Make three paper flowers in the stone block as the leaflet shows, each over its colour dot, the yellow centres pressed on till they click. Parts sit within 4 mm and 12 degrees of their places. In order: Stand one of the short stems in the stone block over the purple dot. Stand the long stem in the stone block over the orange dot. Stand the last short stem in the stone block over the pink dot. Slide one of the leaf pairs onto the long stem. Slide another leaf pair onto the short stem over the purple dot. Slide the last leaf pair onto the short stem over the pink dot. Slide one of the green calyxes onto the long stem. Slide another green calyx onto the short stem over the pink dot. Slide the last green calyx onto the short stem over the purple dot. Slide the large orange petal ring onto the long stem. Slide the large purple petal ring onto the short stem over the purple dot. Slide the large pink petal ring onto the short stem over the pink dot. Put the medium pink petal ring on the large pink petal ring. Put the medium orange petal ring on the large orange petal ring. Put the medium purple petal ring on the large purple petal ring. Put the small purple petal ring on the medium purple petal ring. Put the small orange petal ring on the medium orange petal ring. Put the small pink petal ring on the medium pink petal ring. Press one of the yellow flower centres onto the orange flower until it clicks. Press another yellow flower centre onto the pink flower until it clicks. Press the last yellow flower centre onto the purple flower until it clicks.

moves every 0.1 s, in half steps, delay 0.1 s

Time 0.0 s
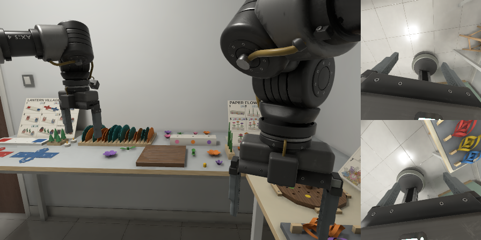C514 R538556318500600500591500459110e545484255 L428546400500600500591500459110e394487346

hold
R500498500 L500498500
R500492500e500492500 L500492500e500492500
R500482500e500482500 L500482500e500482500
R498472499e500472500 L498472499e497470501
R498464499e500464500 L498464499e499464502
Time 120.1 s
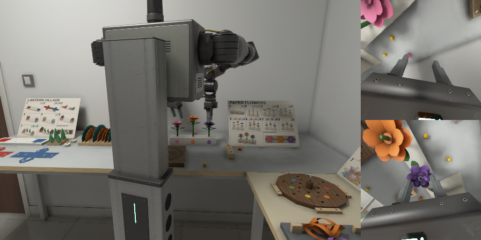C514 R546579568500600500536500593046e587481534 L496581604525594522433500575062e427481586

R560494463
R581510449
R590524443
R589544440
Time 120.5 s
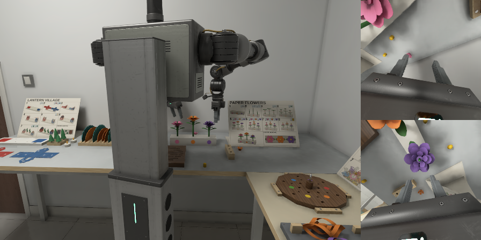C514 R558579560500600500536500593046e597479527 L496581604525594522433500575062e427481586

R582560443e562530443
R580566444e554534445
R580560444e555528439
R576552446
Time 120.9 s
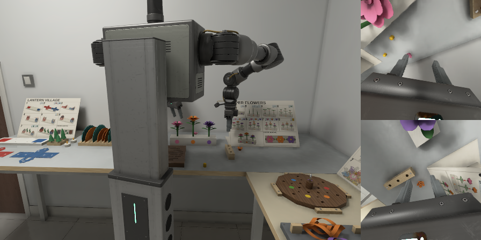C514 R575590549500600500536500593046e610485516 L496581604525594522433500575062e427482586

R566546452500502500500
R549538466
R531534478
R514524492
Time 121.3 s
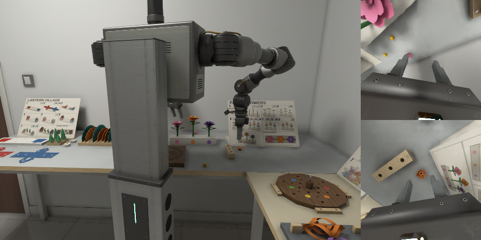C514 R587599540500600500537500593046e618490505 L497581604525594523433500575062e427482587

R505514496
hold
R500500500
hold
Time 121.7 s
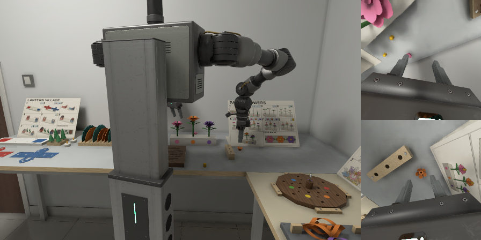C514 R588601539500600500537500593046e619492504 L496581604525594522433500575062e427482587

hold
hold
R500514500
R500528500500500500497
R498544499
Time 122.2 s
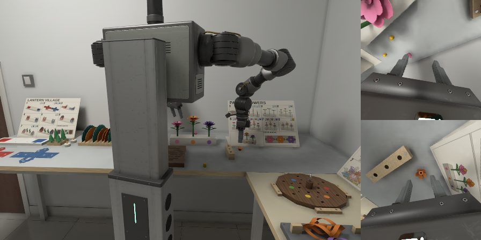C514 R588603539500600500537500593046e619493504 L496581604525594522433500575062e427482587

R497550501
R500544500502500501497
R499530502
R500516500500500500497
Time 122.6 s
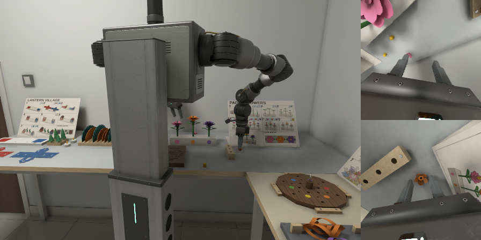C514 R588612539500600500537500593040e617499505 L496581604525594522433500575062e427482587

R498508499
R500504500500500500497e501508494
R500502500e503510490 L500500500
R500502500500500500497e502510492
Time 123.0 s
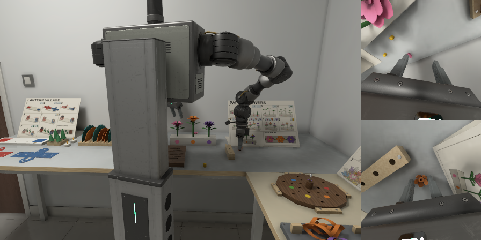C514 R588613540500600500537500593035e617501505 L496581604525594522433500575062e427482587

hold
hold
hold
R501484498
R498466499500498500500
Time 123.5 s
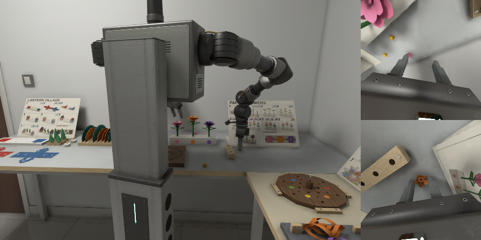C514 R588613540500600500537500593034e617503504 L496581604525594522433500575062e427482586

R494436506501494498500
R485416510500490500500
R469406522500484500500e494440522
R452412533500480500500e482442536
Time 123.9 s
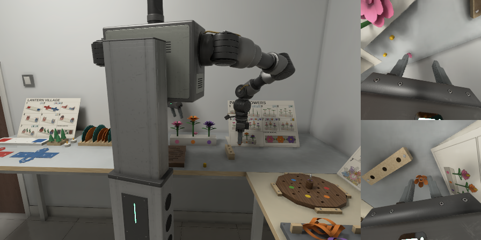C514 R587602541500600500534500594034e619496504 L497581604525594522433500575062e427482586

R432426544500478500500e461454556
R418440548498476499500e450466564
R409448543498476499500e441468568
R405450534499478502500e442468562
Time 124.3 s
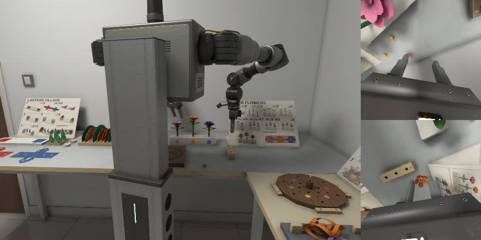C514 R575587548500600501519499598034e613486513 L496581604525594522433500575062e427481586

R404444524499478502500
R404442512500478500500
R405440511500478500500
R402446511500478500500
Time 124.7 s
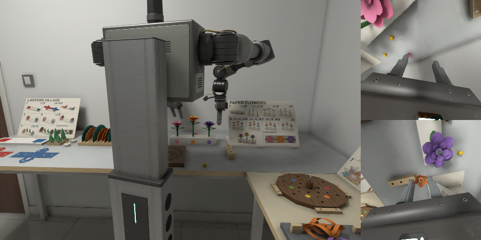C514 R556576553500600500504500600034e601480524 L496581604525594522433500575062e427482586

R399452521500478500500
R400460531500478500500e414468548
R405468538499478502500
R413474541499480502500
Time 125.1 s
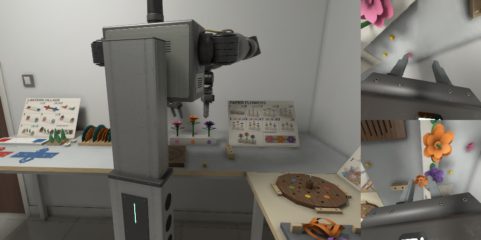C514 R536567557500600500489500599034e587473534 L496581604525594522433500575062e427482586

R430480534500484500500e427474528
R449488526500488500500e436466519
R467492518500492500500
R479496513
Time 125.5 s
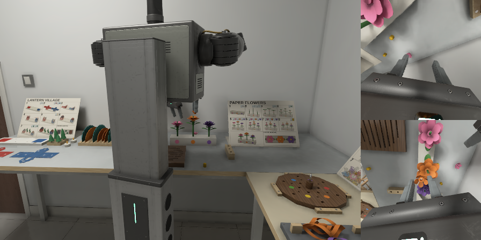C514 R522563564500600500477500597034e571468540 L496581604525594522433500575062e427482586

R489496508502498501500
R494498503502498501500
R497500501
hold
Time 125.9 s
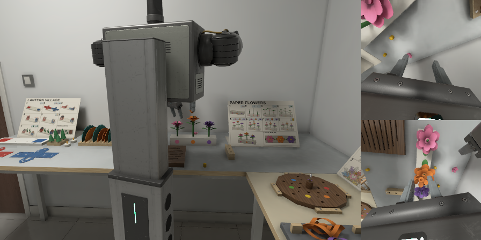C514 R519562566499600500475500597034e568467540 L496581604525594522433500575062e427482586

hold
hold
hold
R507504508
R514510517
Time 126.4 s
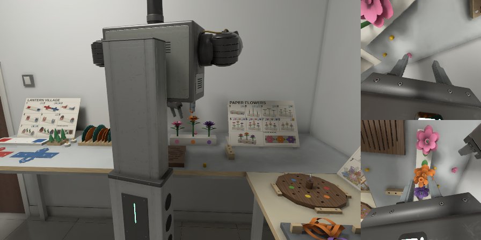C514 R519562566499600500475500597034e568467541 L496581604525594522433500575062e427482586

R512516516498500499500
R507520508
R501520503
R500520500
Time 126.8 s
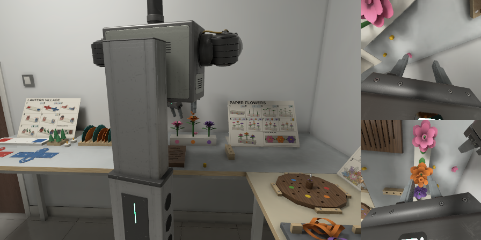C514 R521566569500600499475501597034e568469541 L496581604525594522433500575062e427482586

R500522500
R500524500
R500520500
R500514500
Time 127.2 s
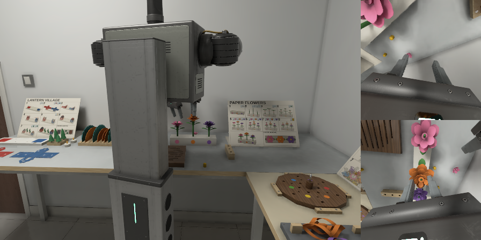C514 R521570569500600499475501597034e567472541 L496581604525594522433500575062e427482586

hold
hold
hold
R500500500500500500513
hold
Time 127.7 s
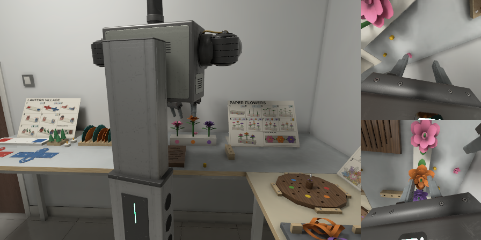C514 R521571569500600499475501597034e567474542 L496581604525594522433500575062e427482586

hold
hold
R499498497500500500497 L502500501
R500484496499496502500 L513508505
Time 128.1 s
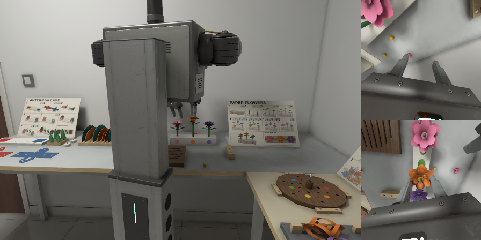C514 R521571569500600499475501597047e567474542 L496581604525594522433500575062e427482586

R501468489501492503500 L526518510
R508462465500486504497 L550532517
R514470439498480503500 L568542522501500498497
R515486412497474505497e550482480 L584552522501500498496
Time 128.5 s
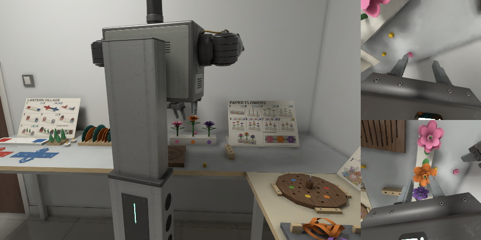C514 R521566565498600499468500595041e570470540 L503586607525594522434500575062e432485586

R514504393496468507500e550496480 L588556519
R510520384496466507497e544512483 L581554516502500501497
R503530385496466507500e534524489 L567548515
R495538387494466506497 L548540513501500498497
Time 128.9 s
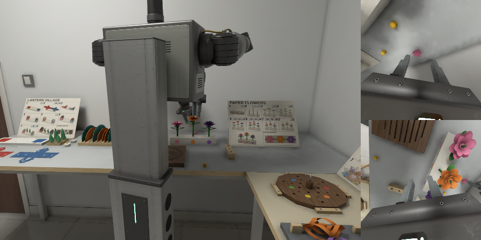C514 R524567544494600497449500586035e580469537 L519596611525594522434500575055e450496580

R492544388493466508500 L526532510
R492550392494466506497 L512522507501500498497
R500554394494468506500 L504512505
R509556397493468505500
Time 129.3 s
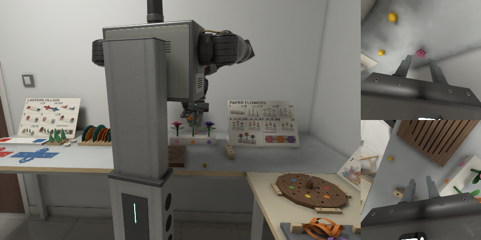C514 R522576522491599492430500572029e582478536 L524602613526594522434501575049e459503575

R518560398493466505500e511572492
R528562401493466505500e516576484
R533562404493466505500e525584473 L500500500
R531560416494472503500e527584469 L500500500500500500497
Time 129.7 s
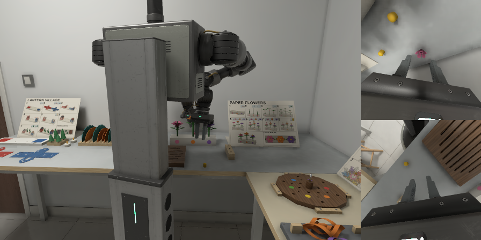C514 R527588503491598485416500554029e584493535 L524603613526594522434501575049e459503575

R526556430496478503500e522576469 L500500500502500501497
R519550449497486501500 L500500500
R510540469 L500500500500500500500
R503526486
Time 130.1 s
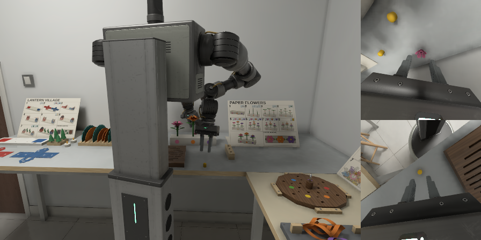C514 R531599490491598481409500542029e589508529 L525603613526594523434500575046e459503575

R499514493
hold
R500502500
hold
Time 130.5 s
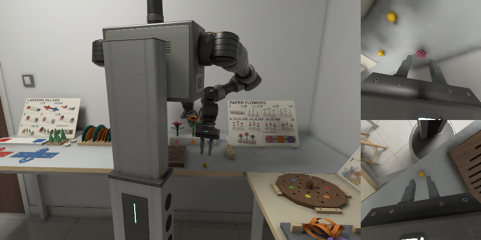C514 R531601489492598481409500542029e589512527 L525603613526594523434500575046e459503575

hold
hold
L503512504
L508526507500500500497
L511540509
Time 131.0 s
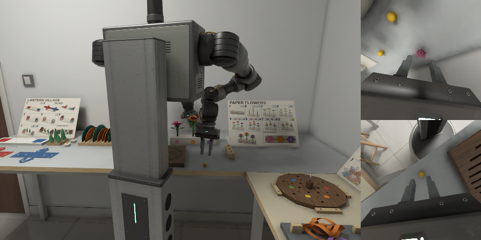C514 R532602489492598481409500542029e590512527 L525603613526594523434500575046e460504574

L515544511500500500497
L513540510
L509528508502500501497
L504516505
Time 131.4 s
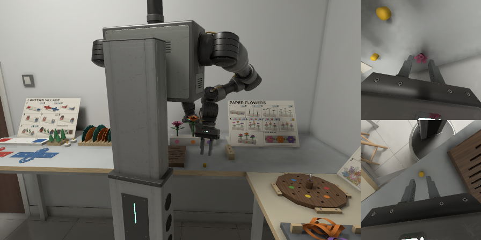C514 R532602489492598481409500542029e589512527 L527612615526594522434501575040e467513567

L502508501501500498497
hold
L499502502500500500497
hold
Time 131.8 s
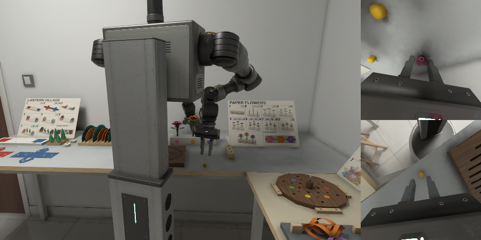C514 R532602489492598481409500542029e590512527 L528614615526594523434500575035e469516565

L500502500
hold
hold
L495486497
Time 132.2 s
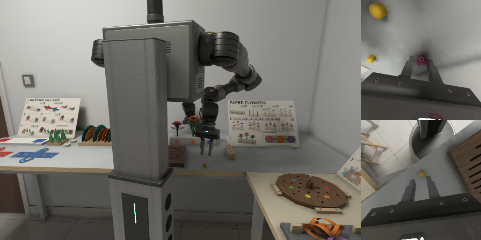C514 R532602489491598481409500542029e590512527 L528614615526594523434500575034e469516564

L489466491500504500500
L477434487500510500500e431432567
L464414478500516500500
L446406474500520500500
